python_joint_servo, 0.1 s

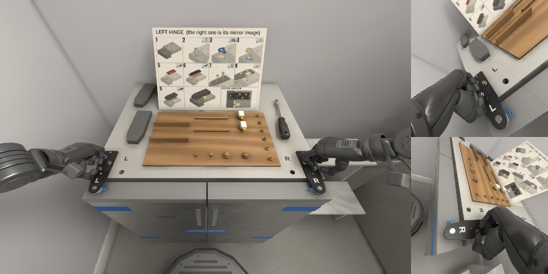R joints 110 90 -115 115 109 -47 -39, 392 -342 8, 2 3 -100, 60 80 3, 7, tips 18 31 106, 18 62 108, 6 43 74, -10 40 66, -22 39 59. L joints 106 92 -113 134 53 -51 48, 390 336 7, 3 -1 -100, -99 12 -3, 7, tips 17 -32 106, 18 -63 108, 6 -43 74, -10 -40 66, -21 -39 60. Torso joints 222. Base. Head 0 43. Camera 127 0 465, 65 0 -76, 0 -100 0
right.servo_j([1.921, 1.566, -2.001, 2.008, 1.901, -0.824, -0.673])
right.gripper.move(0.007)
right.move_thumb(0.018, 0.031, 0.106)
right.move_index(0.018, 0.062, 0.108)
right.move_middle(0.006, 0.043, 0.074)
right.move_ring(-0.010, 0.040, 0.066)
right.move_little(-0.022, 0.039, 0.059)
left.servo_j([1.850, 1.604, -1.971, 2.333, 0.917, -0.893, 0.839])
left.gripper.move(0.007)
left.move_thumb(0.017, -0.032, 0.106)
left.move_index(0.018, -0.063, 0.108)
left.move_middle(0.006, -0.043, 0.074)
left.move_ring(-0.010, -0.040, 0.066)
left.move_little(-0.021, -0.039, 0.060)
torso.move(0.222)
base.move(0.000, 0.000, 0.000)
head.move(0.001, 0.751)

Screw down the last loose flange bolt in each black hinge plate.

right.servo_j([1.879, 1.448, -1.974, 1.839, 2.186, -1.024, -1.185])
right.move_middle(0.006, 0.044, 0.074)
right.move_little(-0.021, 0.039, 0.059)
left.servo_j([1.813, 1.486, -1.959, 2.408, 0.703, -1.212, 1.414])
left.move_index(0.017, -0.063, 0.108)
left.move_middle(0.006, -0.044, 0.074)
left.move_little(-0.021, -0.039, 0.059)
